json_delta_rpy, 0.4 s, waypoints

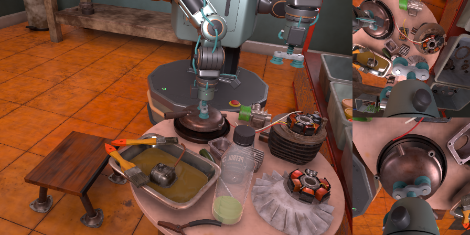R 431 77 335, 0 0 -100, 94 35 0, 0. L 485 281 563, 0 0 -100, 0 100 0, 40. Camera 1211 225 812, -81 -24 -53, -32 94 6

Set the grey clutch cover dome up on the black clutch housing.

{"right": {"position": {"x": 1.2, "y": 1.8, "z": -3.5}, "rotation": {"roll": -0.3, "pitch": 0.4, "yaw": 0.0}}, "left": {"position": {"x": -0.1, "y": -0.1, "z": 0.1}}}
